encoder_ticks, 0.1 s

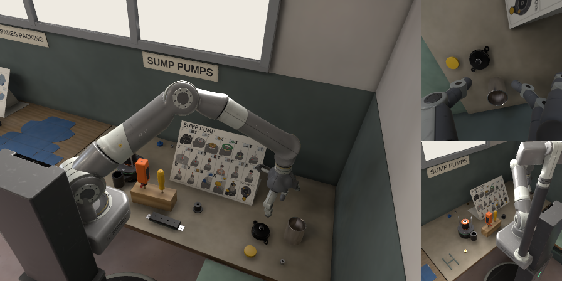R joints 33 55 -36 75 12 69 -73, 444 -552 153, -3 -4 -100, 95 -31 -1, 85, tips 0 -55 176, 30 124 157, 0 54 178, -30 125 157. Torso joints 789. Base. Camera -397 -571 1029, 76 28 -59, 37 -93 4
2424,2671,1640,2898,2180,2837,1217,85,0,-55,176,30,124,157,0,54,178,-30,125,157,789,0,0,2048

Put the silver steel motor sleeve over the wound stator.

2502,2743,1658,2758,2165,2886,1188,85,0,-55,176,30,124,158,0,53,178,-30,125,157,789,0,0,2048
